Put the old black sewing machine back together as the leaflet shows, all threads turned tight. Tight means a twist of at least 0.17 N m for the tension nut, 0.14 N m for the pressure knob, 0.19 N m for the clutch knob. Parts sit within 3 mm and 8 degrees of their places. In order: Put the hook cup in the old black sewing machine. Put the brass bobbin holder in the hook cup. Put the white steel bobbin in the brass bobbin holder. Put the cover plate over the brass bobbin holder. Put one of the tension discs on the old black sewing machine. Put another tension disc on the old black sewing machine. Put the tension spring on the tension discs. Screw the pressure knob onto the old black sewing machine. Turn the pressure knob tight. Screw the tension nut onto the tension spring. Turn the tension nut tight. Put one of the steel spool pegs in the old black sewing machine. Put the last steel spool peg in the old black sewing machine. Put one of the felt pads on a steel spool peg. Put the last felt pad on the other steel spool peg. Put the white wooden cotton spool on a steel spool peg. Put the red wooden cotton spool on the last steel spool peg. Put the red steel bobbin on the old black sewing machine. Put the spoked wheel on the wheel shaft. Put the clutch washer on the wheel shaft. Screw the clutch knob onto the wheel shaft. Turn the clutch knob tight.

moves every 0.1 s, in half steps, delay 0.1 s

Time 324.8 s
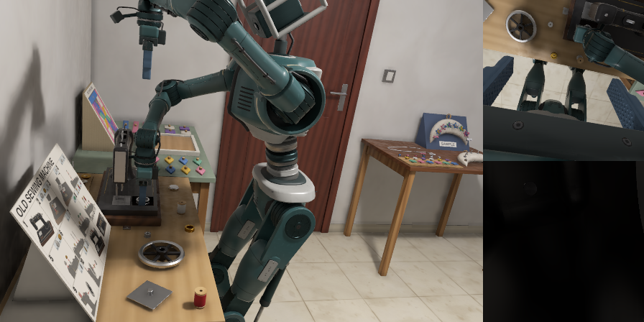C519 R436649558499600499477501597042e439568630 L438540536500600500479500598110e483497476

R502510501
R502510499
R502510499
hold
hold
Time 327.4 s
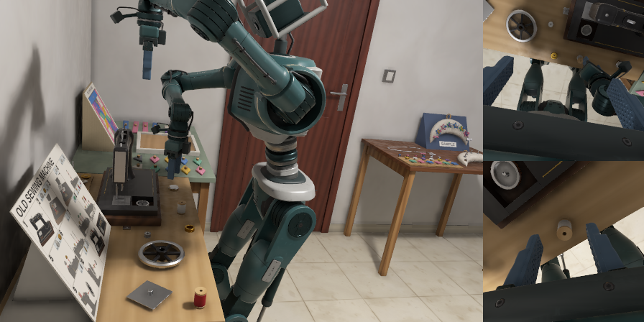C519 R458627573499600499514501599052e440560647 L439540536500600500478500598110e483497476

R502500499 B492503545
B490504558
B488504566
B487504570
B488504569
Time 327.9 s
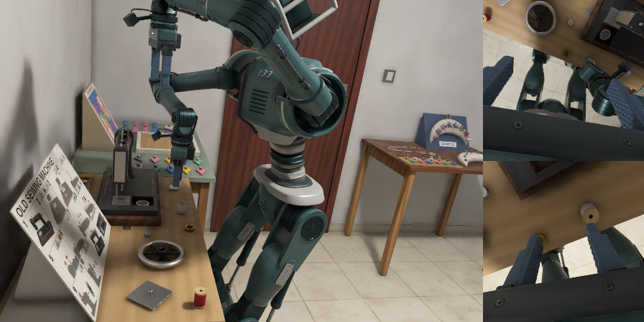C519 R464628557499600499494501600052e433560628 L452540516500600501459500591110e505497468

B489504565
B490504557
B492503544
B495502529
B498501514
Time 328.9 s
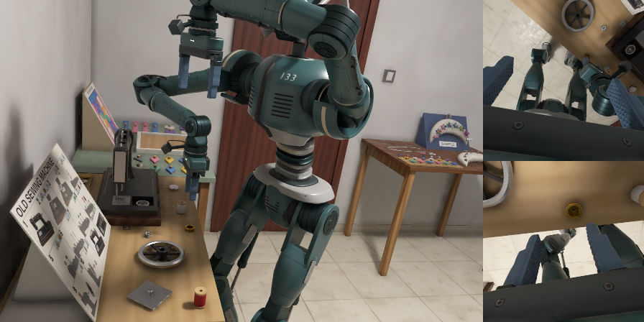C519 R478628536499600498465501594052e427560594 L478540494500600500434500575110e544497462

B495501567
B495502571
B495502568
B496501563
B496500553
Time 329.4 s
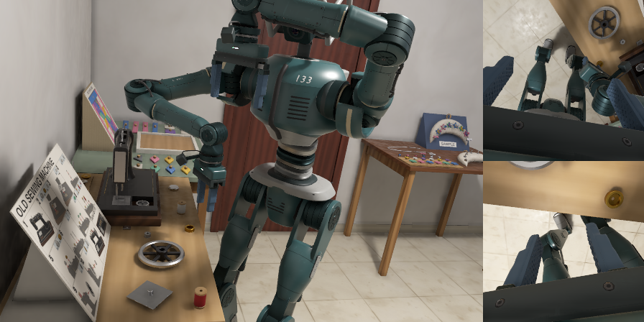C519 R491628520500600498443501582052e427560564 L502540479500600501417499556110e573497466

B497500540
B499501525
hold
hold
hold
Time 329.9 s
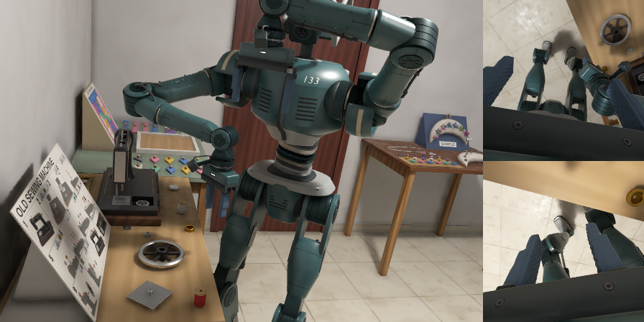C519 R497628515500600498434501576052e430560549 L513540475500600501412499547110e588497471

hold
hold
hold
hold
R499502502
R493508508500506500500
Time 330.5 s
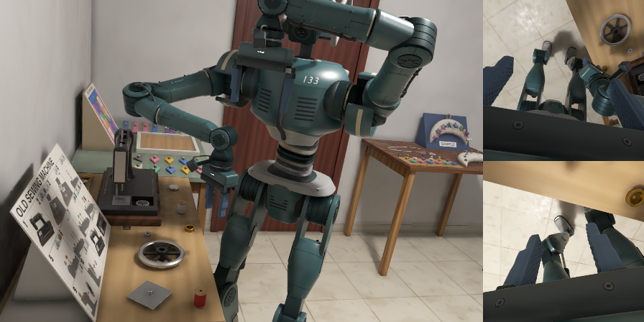C519 R497628515500600498435501576052e430560549 L513540476500600500412500547110e587497470

R486518519500514500500
R474536536500524500500
R463552552500528500500
R456560562501530498500
R455562566501530498500
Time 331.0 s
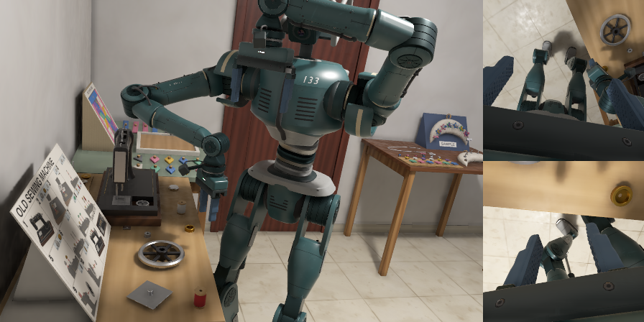C519 R491636524500600499449501586052e427564558 L513540476500600501412500547110e587497470

R456560564500530500500
R460554557500528500500
R469544547500524500500
R477532535500518500500
R485522523500512500500
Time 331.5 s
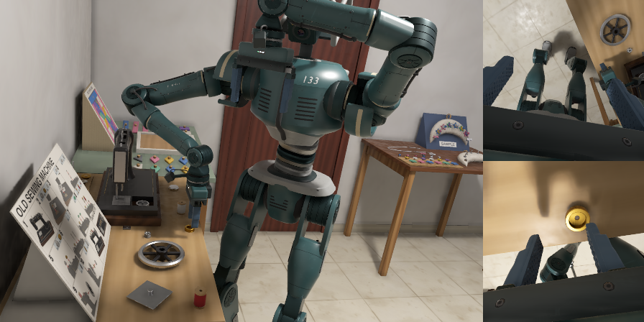C519 R480651539500600499473501596052e422567578 L513540476500600501412500547110e587497470

R490516514
R494510506500502500500
R498506501
hold
R500500500
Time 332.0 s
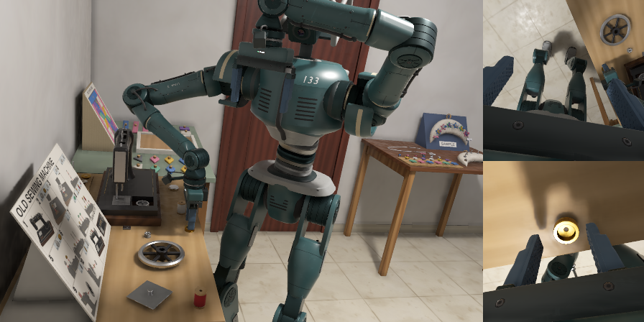C519 R478654541501600499477501597052e422568583 L513540476500600501412500547110e587497470

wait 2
R499510502
R500518506
R501518504
R499514502
R500508500
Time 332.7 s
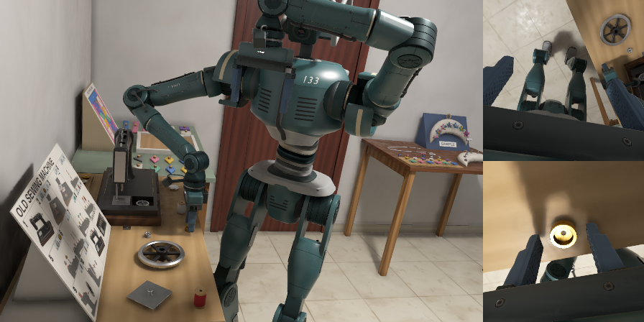C519 R478657542501600499477501597052e423569583 L513540476500600500412500547110e587497470

hold
hold
R500500500500500500468
hold
hold
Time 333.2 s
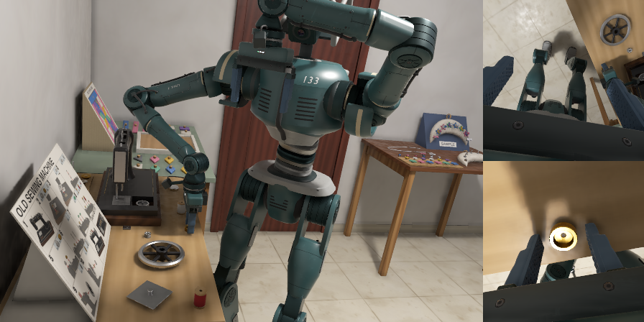C519 R478658542501600499477501597046e423569583 L513540476500600500412500547110e587497470

hold
hold
hold
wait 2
R496482499
R488462498
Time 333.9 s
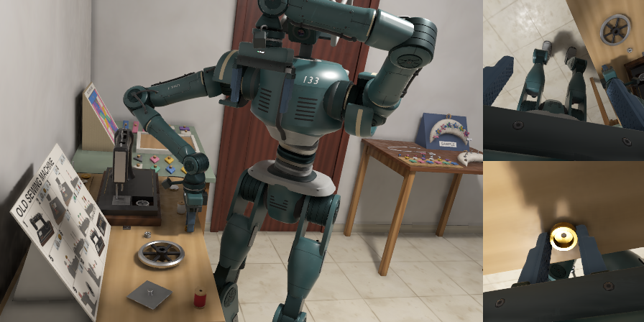C519 R478657542501600499477501597031e423569583 L513540476500600501412500547110e587497470

R466446494
R447440490
R430440496
R422448503
R420466524
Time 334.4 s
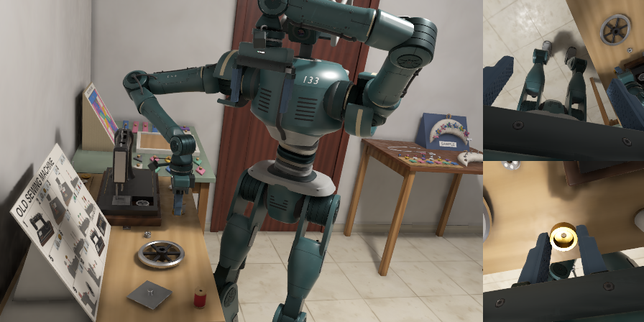C519 R465643541501600499477501597031e419558592 L513540476500600501412500547110e587497470

R418484544
R419500559
R423508560
R436512552
R449514539
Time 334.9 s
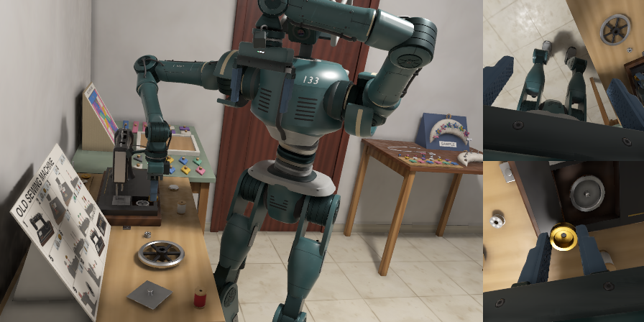C519 R444641553500600499477501597031e422547614 L513540476500600501412500547110e587497470

R465512525
R479510514
R487506509
R493504504
hold
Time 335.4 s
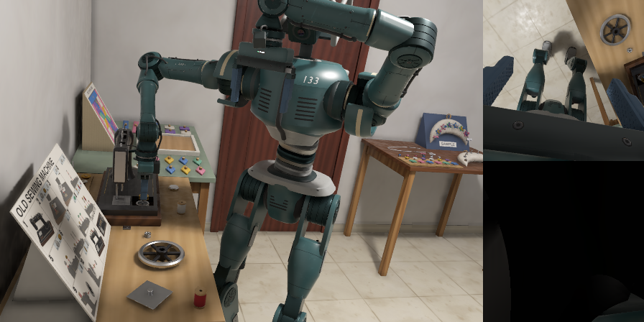C519 R436643559500600499477501597031e425544620 L513540476500600501412500547110e587497470

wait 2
R500502500
R499506502
R499510504
R499510502
R498510499
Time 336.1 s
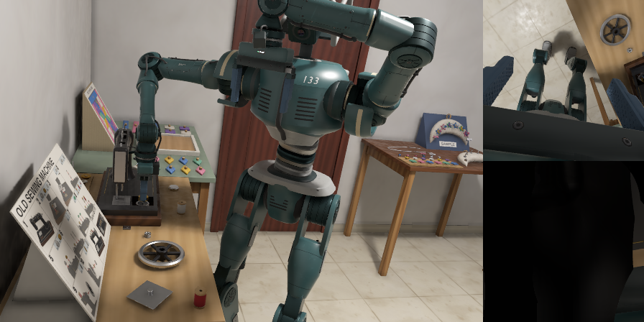C519 R436645559500600499477501597031e425545620 L513540476500600501412500547110e587497470

R499510498
R500512500
R500512500
R500512500
R500510500
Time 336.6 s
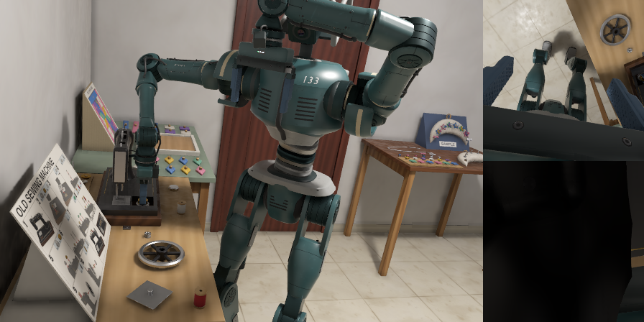C519 R436648559500600499477501597031e424546618 L513540476500600500412500547110e587497470

R502506501
hold
R500502500
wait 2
R500502500500500500510
R500498500500500500506
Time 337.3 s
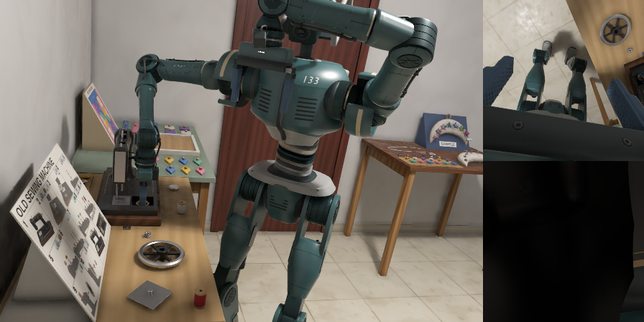C519 R436649559500600499477501597031e424546617 L513540476500600500412500547110e587497470

R500482500
R503466497
R520466489
R535478475
R538486445
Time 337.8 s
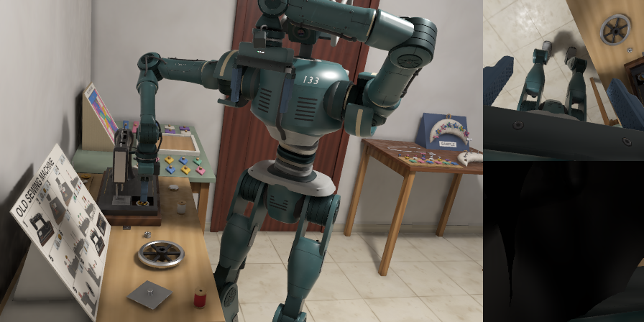C519 R438644558500600499477501597037e424545619 L513540476500600500412500547110e587497470

R533488418500500500504e475526423
R525492403e475526403
R518498399
R518512412
R516526427500500500500
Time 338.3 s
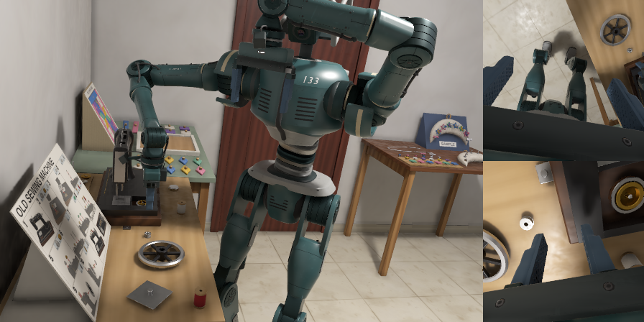C519 R446641537500600499477501597041e419551599 L513540476500600500412500547110e587497470

R509542450
R505550470
R502542486
R500528494
R499516496
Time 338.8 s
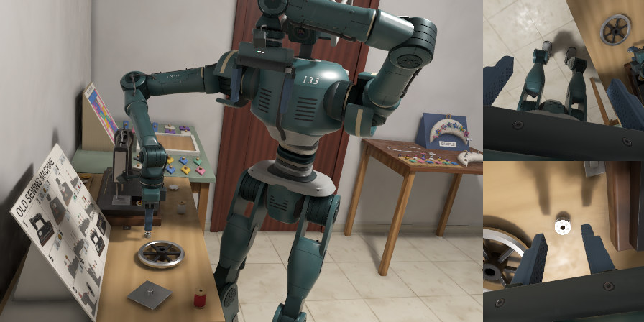C519 R448652525500600500477500597041e419558584 L513540476500600500412500547110e587497471

R501508498
R500504500
hold
hold
hold
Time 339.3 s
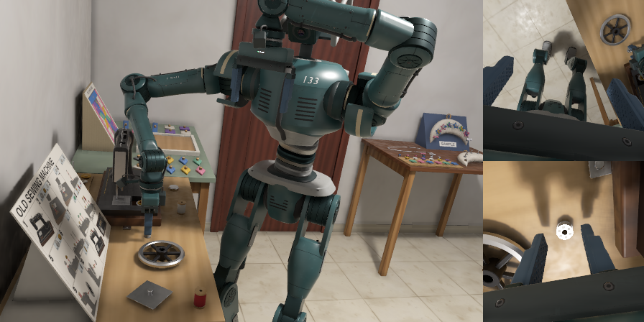C519 R449654524500600499477501597041e420560583 L513540476500600500412500547110e587497470

R499510502
R499520502
R501520502
R502514501
R500508500
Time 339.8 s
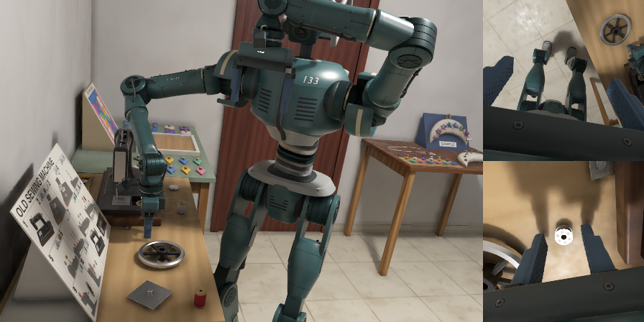C519 R449657525500600499477501597041e420561582 L513540476500600501412500547110e587497470

hold
hold
R500500500500500500468
hold
hold
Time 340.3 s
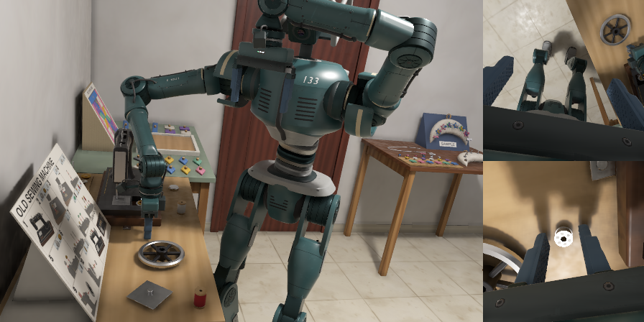C519 R449658525500600499477501597031e420561582 L513540476500600501412500547110e587497470

hold
hold
hold
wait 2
R499482502
R500460506
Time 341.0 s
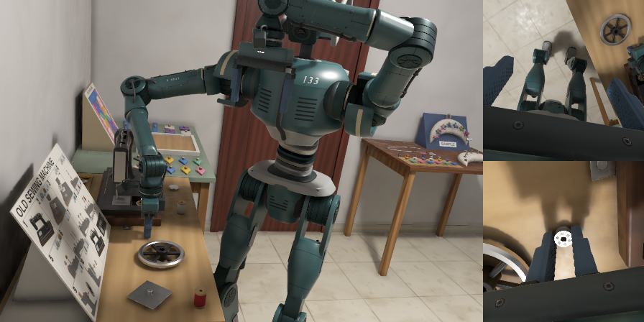C519 R449658525500600499477501597019e420561582 L513540476500600501412500547110e587497470

R496442520
R493434536
R491438551
R490448566
R486468579
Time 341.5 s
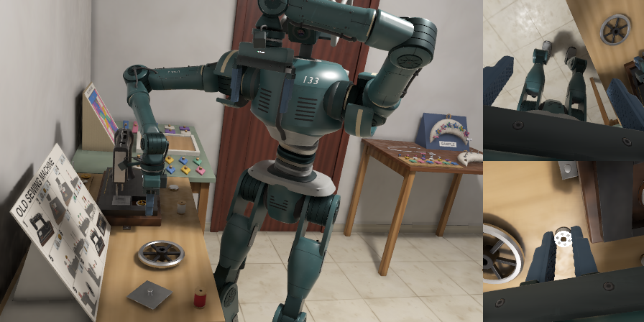C519 R447642534500600499477501597019e419554594 L513540476500600501412500547110e587497470

R482486587
R478504585
R475514576
R472518556
R471516535
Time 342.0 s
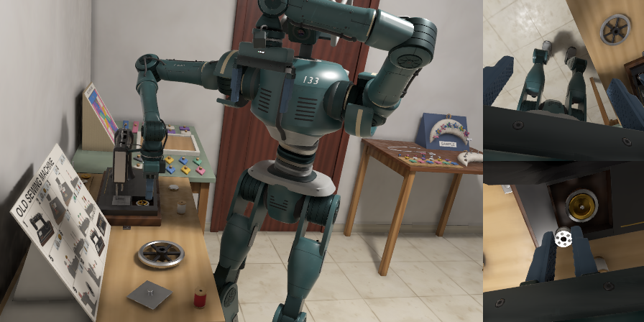C519 R441641555500600499477501597019e423546616 L513540476500600501412500547110e587497470

R475512520
R483508509
R490506505
R495504503
hold
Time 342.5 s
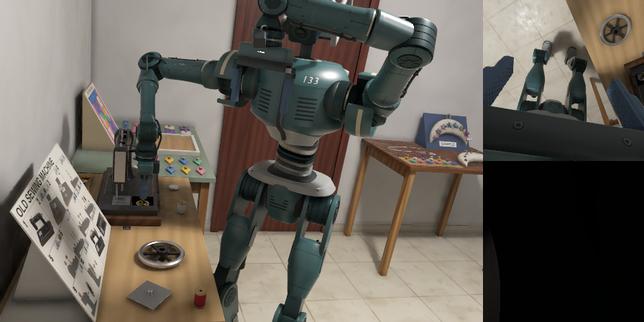C519 R436643559500600499477501597019e425544620 L513540476500600501412500547110e587497470

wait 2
R500502500
R500506500
R498510499
R499510498
R501510498
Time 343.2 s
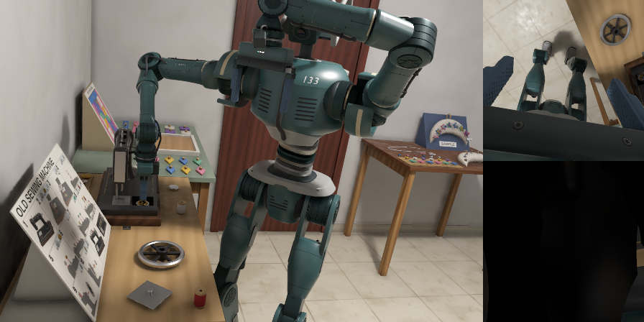C519 R436645559500600499477501597019e425545619 L513540476500600500412500547110e587497470

R500510500
R500510500
R500510500
R500510500
R501514498
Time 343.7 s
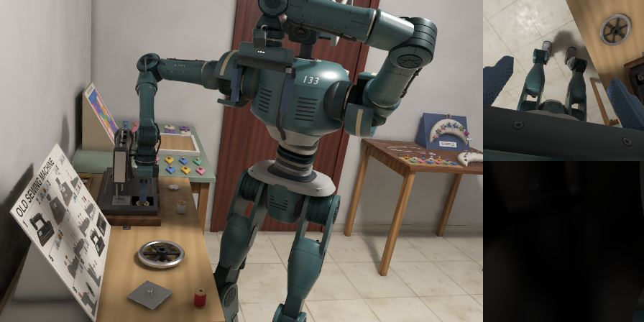C519 R436647559500600500477500597019e424546618 L513540476500600500412500547110e587497471

R501508498
R500500500
hold
hold
hold
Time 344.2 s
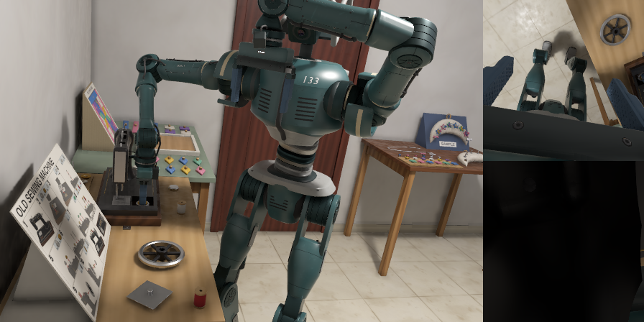C519 R436648559500600499477501597019e424546617 L513540476500600501412500547110e587497470

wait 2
R500500500500500500510
R501500498500500500506
hold
R498500499
hold
R500486500
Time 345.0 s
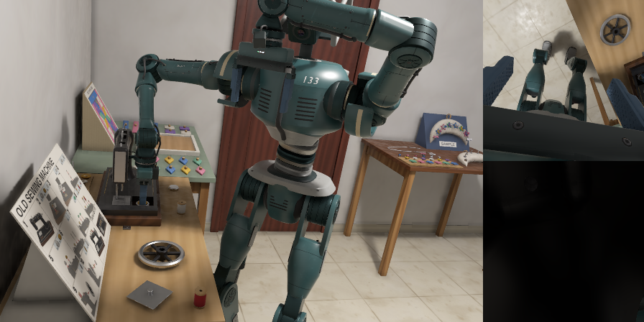C519 R436648559500600499477501597025e424546617 L513540476500600501412500547110e587497470

R505468497500502500500
R516466482500508500500
R533474462500514500500
R537484434500518500500
R536494410500520500503
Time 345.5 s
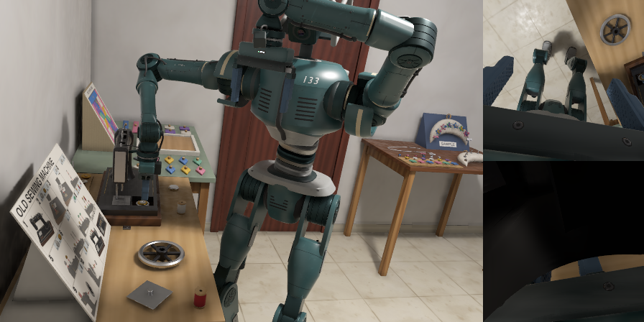C519 R439642555500600499482501598025e423546617 L513540476500600500412500547110e587497471

R531500399500520500500
R529504396500520500500
R528506395500518500500
R526506395500518500504e500528396
R523508396500516500500e508524398
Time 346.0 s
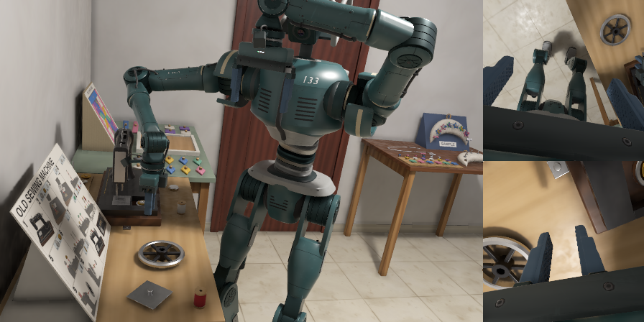C519 R448642528500600500501500600028e419556591 L513540476500600500412500547110e587497471

R523508396498516499500e516522400
R525508397498516499500
R526508395500518500500
R526510395500518500500
R524510394498518499500
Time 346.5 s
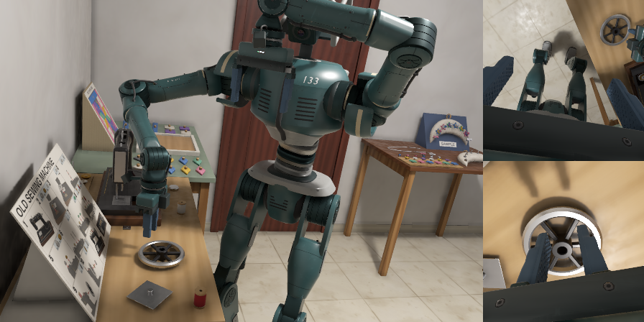C519 R455644500500600500517500599032e424562564 L513540476500600500412500547110e587497471

R523510396498518499500
R523510396498516499500
R524510399498516499500
R523512404499518502500
R519516418499516502500
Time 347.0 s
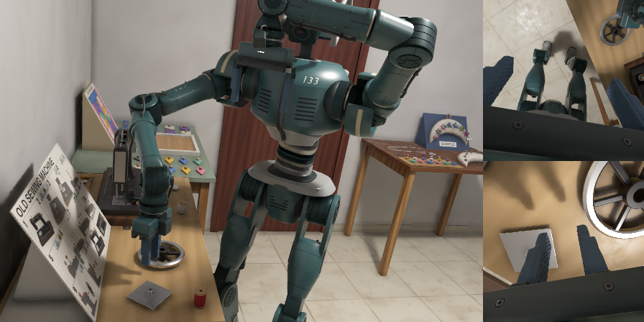C519 R462647472501600500533500594032e439567540 L513540476500600500412500547110e587497471

R513516435498512501500
R507516456498508499500
R504514474
R502510486
R500506492
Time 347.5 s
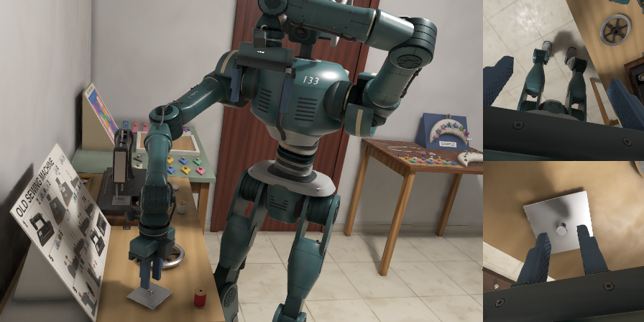C519 R466651456501600501543499590032e456570527 L513540476500600500412500547110e587497471

R499504498
hold
R500500500
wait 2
R499510502
R499524504499498502500
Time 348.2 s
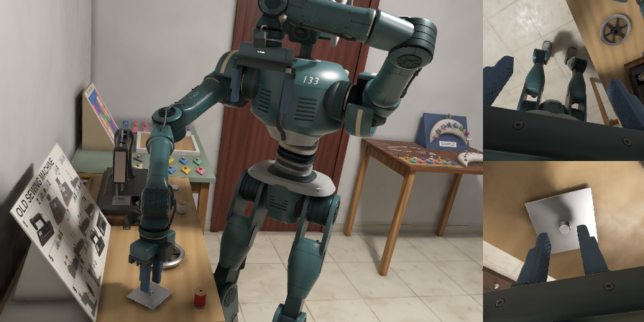C519 R466652455500600500542500591032e457571526 L513540476500600501412500547110e587497471

R499528504
R499522502
R500512500
hold
hold
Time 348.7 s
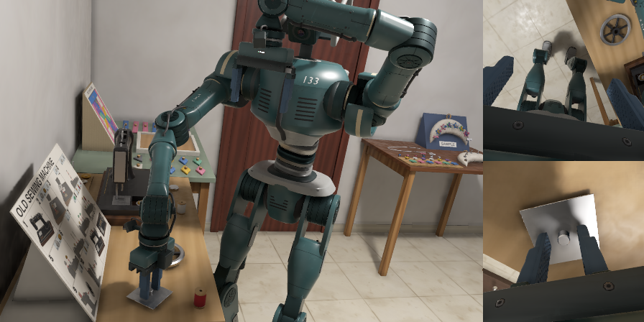C519 R466657456500600500542500591032e460573526 L513540476500600501412500547110e587497471

R500500500500500500468
hold
hold
hold
hold
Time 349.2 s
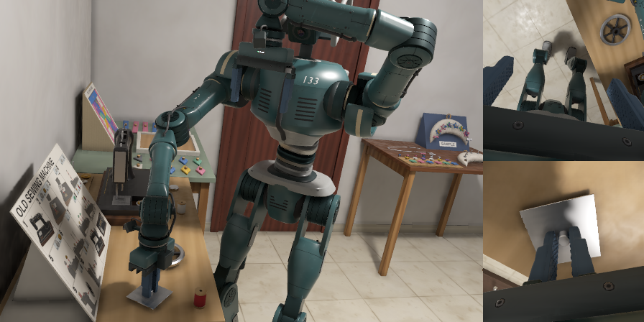C519 R465657456500600500542500591014e460573526 L513540476500600501412500547110e587497471

hold
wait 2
R499482504500498500500
R497462511500494500500
R488450534500488500500
R483450562500484500500
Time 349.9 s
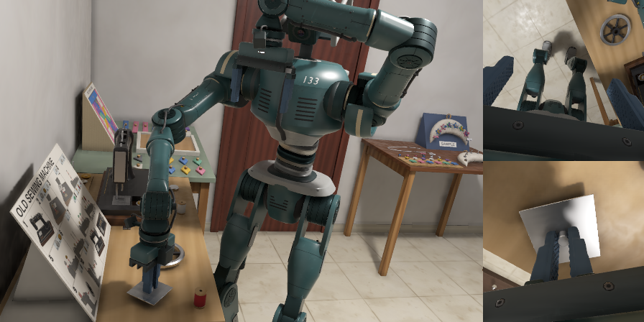C519 R465653457499600499540501592013e456571527 L513540476500600501412500547110e587497471

R477456583500482500500
R473466594502482499500
R474476599502482499500
R475484603502482501500
R474490605502482501500
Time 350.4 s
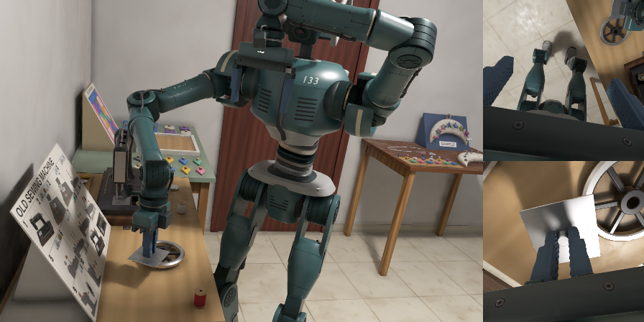C519 R459643478499600499524501597013e433565546 L513540476500600501412500547110e587497470

R475492603500482500500
R475492603500484500500
R476492606502484499500
R477494604502484499500
R477494604502482501500
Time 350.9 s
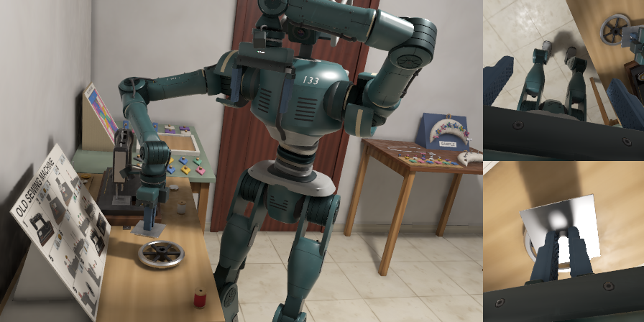C519 R452640507499600499508501600013e421560571 L513540476500600501412500547110e587497470

R479494604502482501500
R479496604500484500500
R477498604500484500500
R476500601502482501500
R475506597502482501500
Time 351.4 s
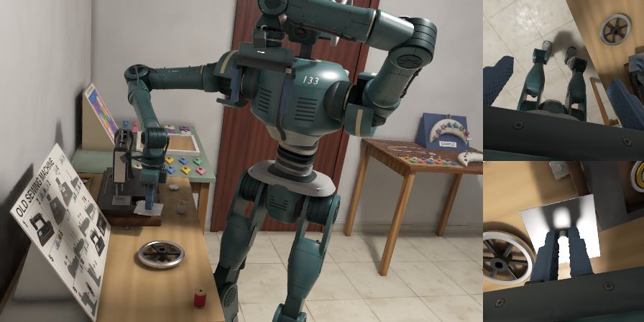C519 R446639535499600499492501600013e419553599 L513540476500600501412500547110e587497470

R473510590500484500500
R472512573502486501500
R472510552502488501500
R476510530
R482508518
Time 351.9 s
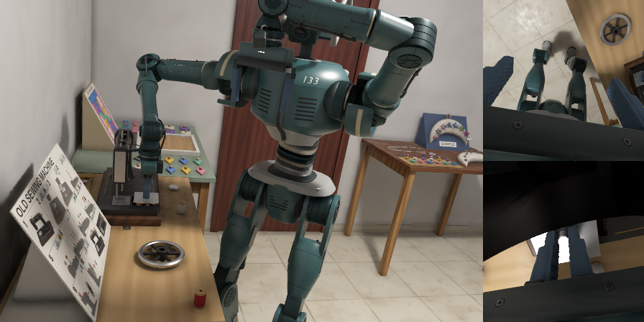C519 R439641556499600499478500597013e424545618 L513540476500600501412500547110e587497471

R489506509
R494504505
R498502501
hold
hold
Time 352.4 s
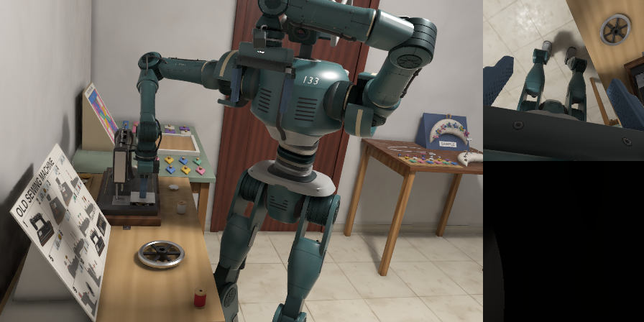C519 R436643559499600500477500597013e425544620 L513540476500600501412500547110e587497471

hold
R500502500
R502506501
R502510501
R500508500
R498508499
R498508499
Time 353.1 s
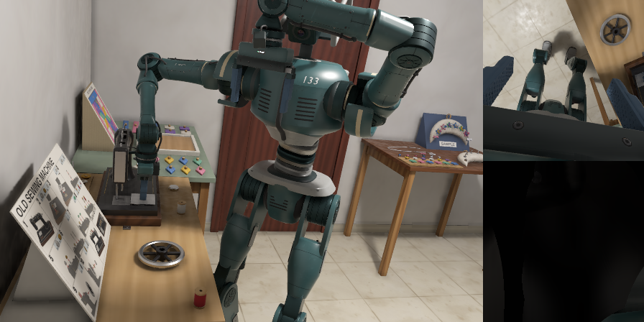C519 R436645559499600500477500597013e424545619 L513540476500600501412500547110e587497471

R500508500498498499500
R501506498
R501504498500500500500
hold
hold
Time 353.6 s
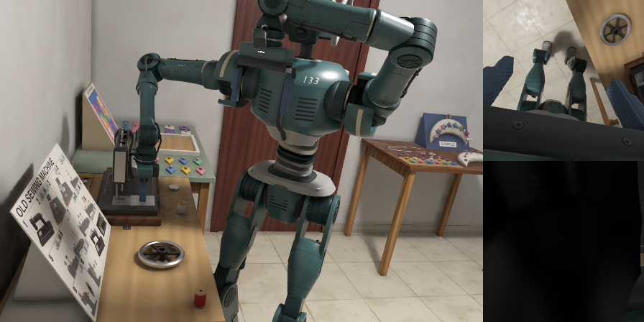C519 R436646559499600499477500597013e424545618 L513540476500600500412500547110e587497471

R500502500500500500510
R500498500500500500506
R502482499
R507464496
R517452486
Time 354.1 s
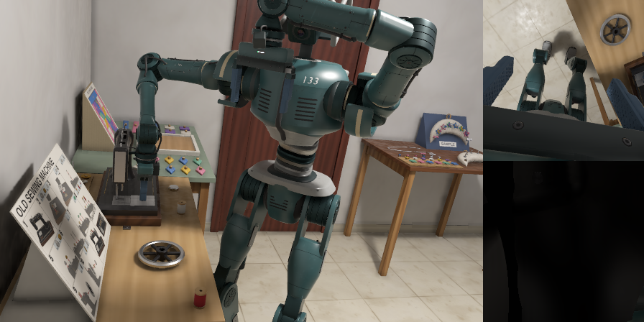C519 R436644559499600499477500597019e424545619 L513540476500600501412500547110e587497470

R527444473
R527432460
R520420449
R504414451500500500503
R489412459500500500506
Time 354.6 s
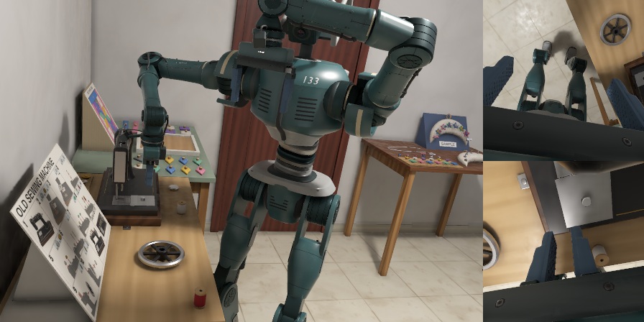C519 R442626549499600499477500597019e424544619 L513540476500600500412500547110e587497471

R475408480
R466408500501500498505
R461410519
R457416533500500500504
R444426539e525496543 Le498500499
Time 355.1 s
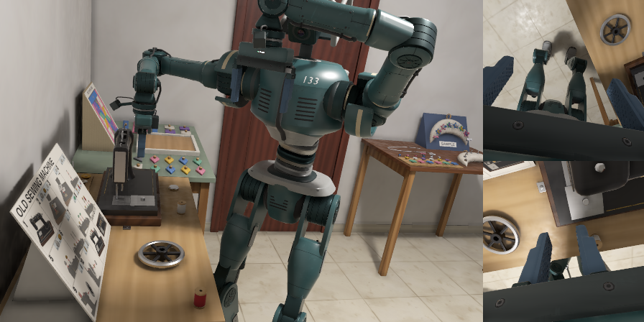C519 R434601548499600499477500597034e426541622 L513540476500600501412500547110e587497471

R431440540500500500503
R423454541
R417470546
R417494546
R423522541502502501500
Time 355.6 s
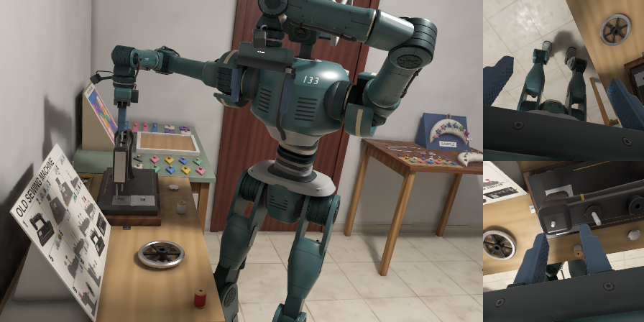C519 R414588559499600499477501597037e432540632 L513540476500600501412500547110e587497470

R432550530
R442570520500500500500
R458570508500500500500
R469560499
R478542496
